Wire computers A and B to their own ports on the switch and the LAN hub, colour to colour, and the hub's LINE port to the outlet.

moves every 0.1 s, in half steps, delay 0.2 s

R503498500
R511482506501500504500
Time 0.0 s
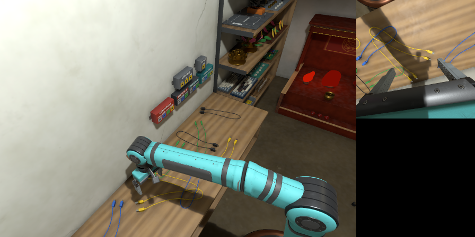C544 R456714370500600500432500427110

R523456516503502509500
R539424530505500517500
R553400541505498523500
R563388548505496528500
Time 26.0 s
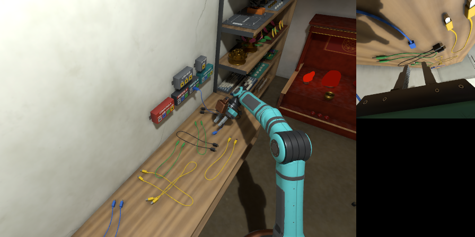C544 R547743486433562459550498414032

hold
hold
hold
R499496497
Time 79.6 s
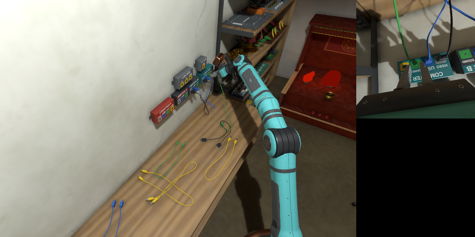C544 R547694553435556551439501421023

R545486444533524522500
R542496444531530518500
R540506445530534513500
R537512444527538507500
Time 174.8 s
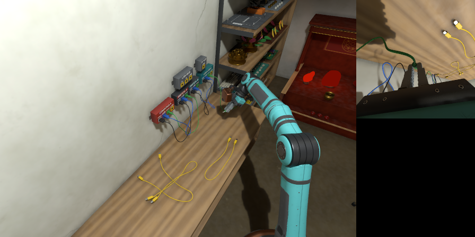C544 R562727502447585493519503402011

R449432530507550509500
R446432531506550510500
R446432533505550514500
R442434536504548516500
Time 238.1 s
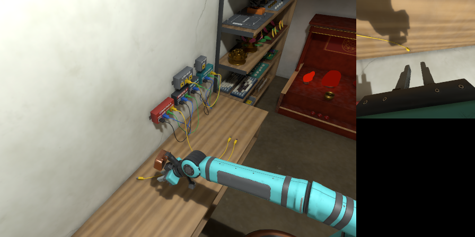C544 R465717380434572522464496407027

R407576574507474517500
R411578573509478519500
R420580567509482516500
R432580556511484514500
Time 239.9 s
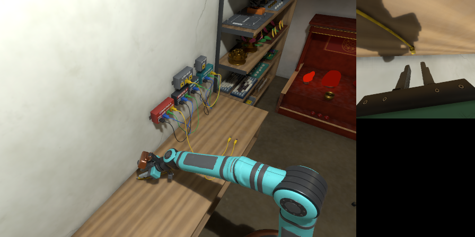C544 R435748404420559507491500400027

R494542501
R496544498
R500538498
R502528498
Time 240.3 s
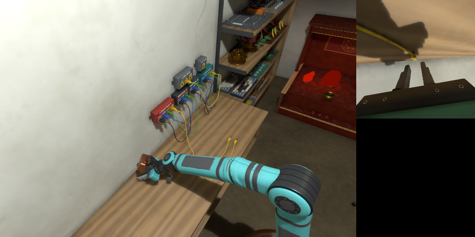C544 R433754404420560509490500401027

R502516500
hold
hold
R502498500500500500473
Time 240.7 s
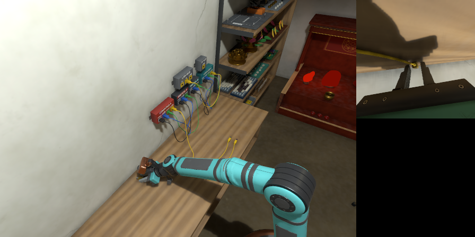C544 R433759404420560509489500401027

hold
hold
hold
hold
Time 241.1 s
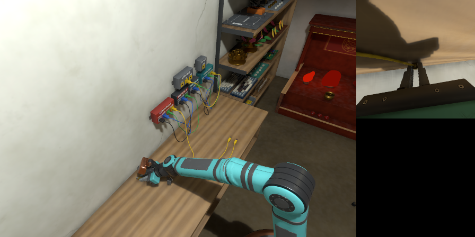C544 R433759404420560509489500401012

hold
R514470502508500501500
R531444507518500502500
R560414514530502501500
R585404519540506500500
R604402529544508497500
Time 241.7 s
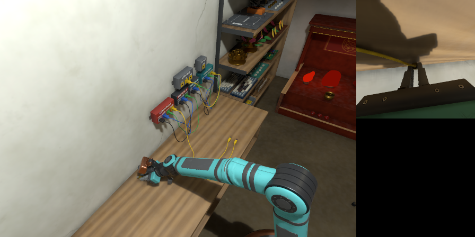C544 R435755405420559512489505401012

R613404535546510495500
R614408542545512492500
R616410548543514492500
R616412553543516491500
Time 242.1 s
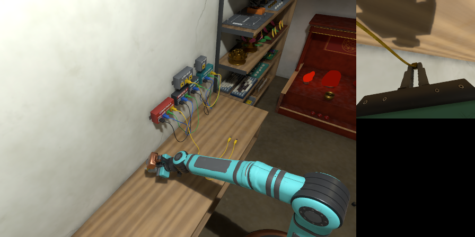C544 R451739410421555528486529405012

R616412559543518490500
R615414565542520488500
R609416568542520487500
R594426565536518487500
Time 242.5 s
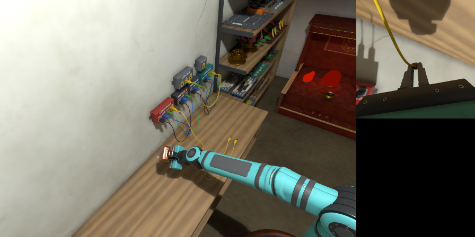C544 R470725418427550547480551416012

R578436558532516489500
R565446552527514492500
R554454546523512493500
R542464537517510494500
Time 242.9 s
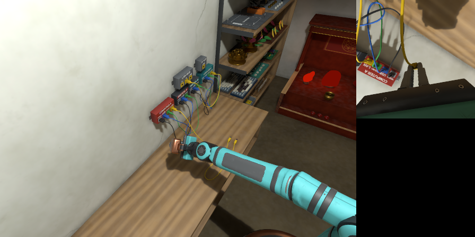C544 R483715427435544561478566429012

R529474528513508493500
R524480523511506494500
R520480520509506495500
R520480518509506495500
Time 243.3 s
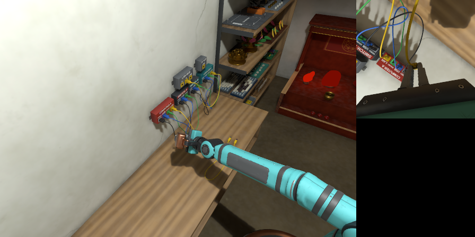C544 R491708434439539570477575438012

R520480518509508496500
R520480518509508496500
R520480518509508496500
R520480518509508494500
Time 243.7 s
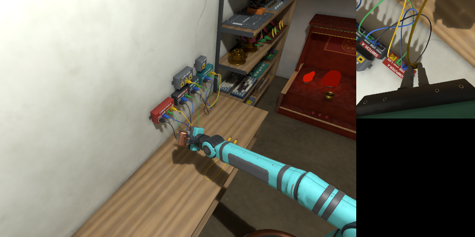C544 R493706437441537572477578441012

R522478522510510494500
R525472529514512492500
R530466538519514493500
R533460545522514491500
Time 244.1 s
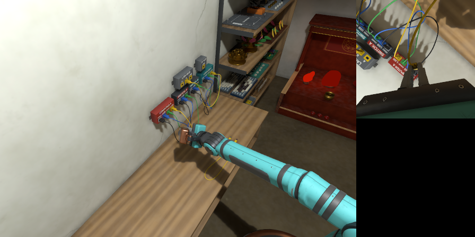C544 R497703441444535575478581445012

R538454552525516492500
R547438574532518489500
R557418602541520485500
R560400629550522479500
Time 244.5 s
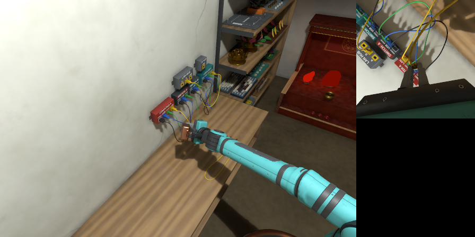C544 R500700445448534579480584450012

R556390648553524476500
R539390654554522474500
R520404645548520475500
R497424629540516477500
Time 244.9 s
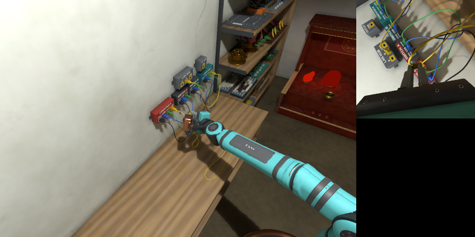C544 R509687464461520590485595473012

R481438616534514479500
R469456593525510483500
R465472568
R473484537509502496500
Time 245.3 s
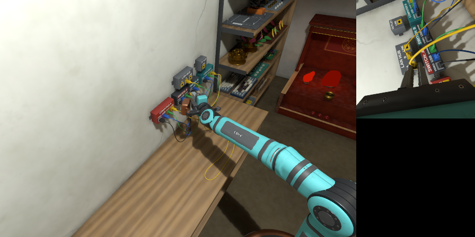C544 R508675485471504596496600494012

R484490516
hold
hold
hold
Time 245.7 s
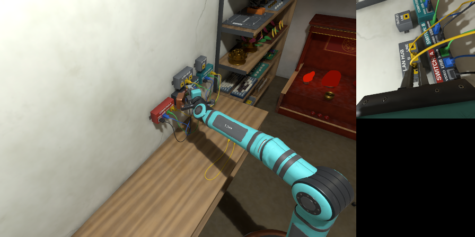C544 R504673492472500596499600500012

R500498498
hold
hold
R500496496
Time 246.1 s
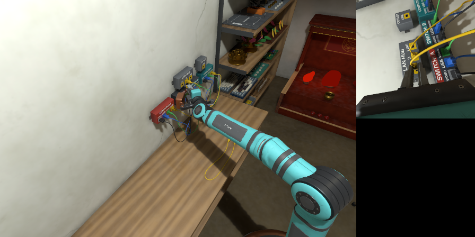C544 R504673493472500596499600500012

hold
hold
hold
hold
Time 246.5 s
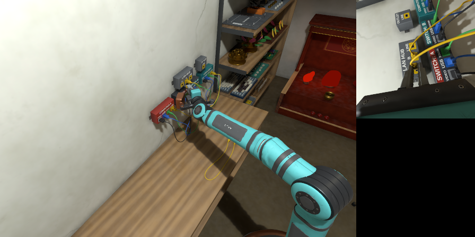C544 R504673492472500596499600500012

hold
hold
R494496502
R488496506500498498500
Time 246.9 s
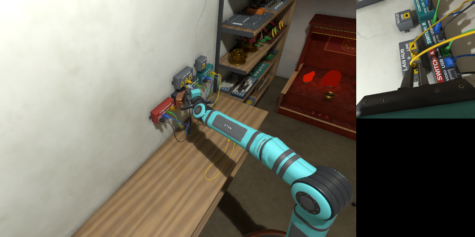C544 R504673492472500596499600500012

R484496508
R483496508
R484496507
R484496509
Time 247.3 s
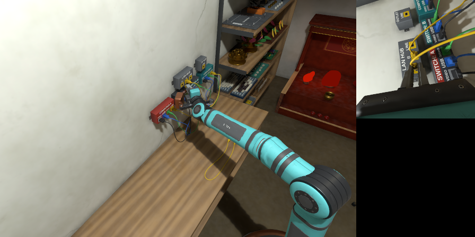C544 R502673493472500596500600500012

R482498510
R486500514
R483502512498498500500
R484504513
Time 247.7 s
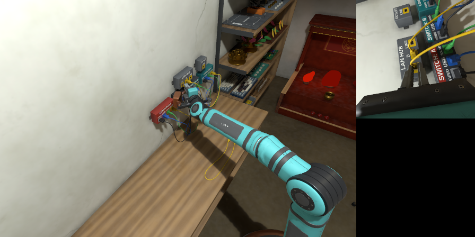C544 R499672495472500596500600500012

R481504513
R484504512
R486504511499498497500
R488504509
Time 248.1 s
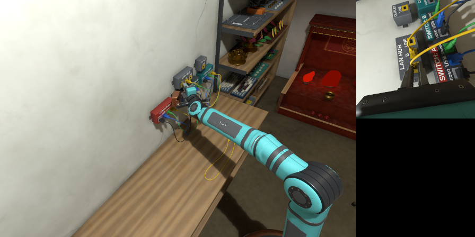C544 R498672496471500596500600500012

R495500504500498500500
R503498497500500500500
R503496495
R503496495
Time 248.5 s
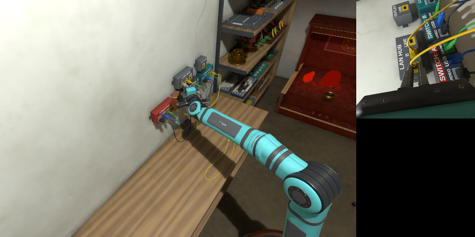C544 R498672496472500596500600500012

hold
hold
R501496496500500500513
hold
hold
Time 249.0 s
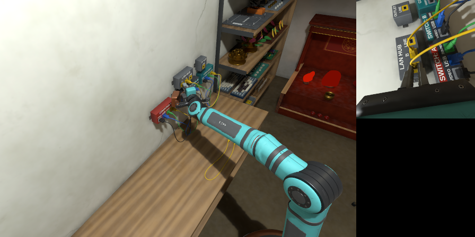C544 R498672496472500596500600500012

hold
hold
hold
R500498497
R500498494
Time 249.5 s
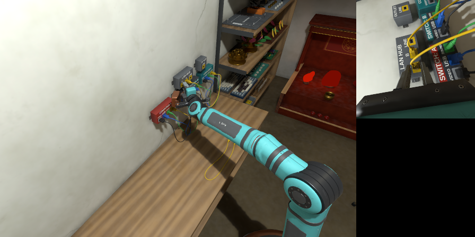C544 R498672496472500596500600500025

R503498486
R508498475
R521500456497502507500
R533506441494504516500
R548516433487508527500
R556524435485510535500
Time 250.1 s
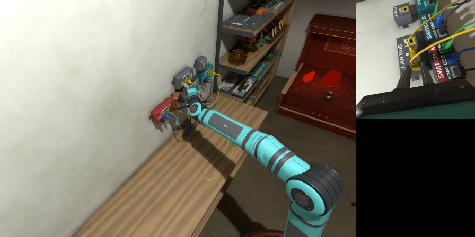C544 R500673492472500596498600499025

R563534444483514541500
R564540451481516544500
R564546458481518544500
R563548464481520544500
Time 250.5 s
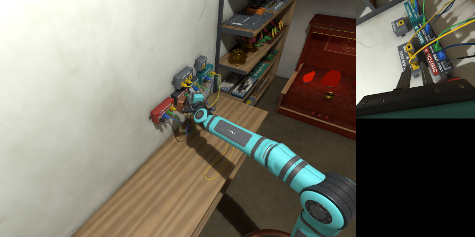C544 R507676483477503597482598493025

R562552469482522543500
R562552473481522542500
R560556475482524543500
R561556477483524543500
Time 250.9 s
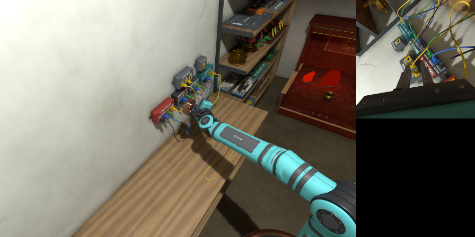C544 R519685477487509599455588486025

R560558478484526543500
R561558481483526541500
R559560483485528540500
R559560483484528540500
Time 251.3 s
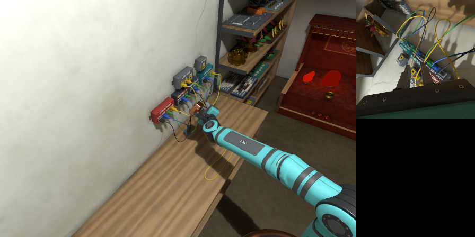C544 R528695474497517599433573485025

R558562484485530540500
R559562486486532538500
R558564487487532539500
R557566489487532537503
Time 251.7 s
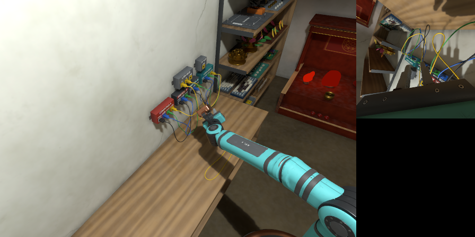C544 R538705471507525596417555491025

R557564487488534538500
R554564487488534536500
R554566487489536534500
R551568488488536535500
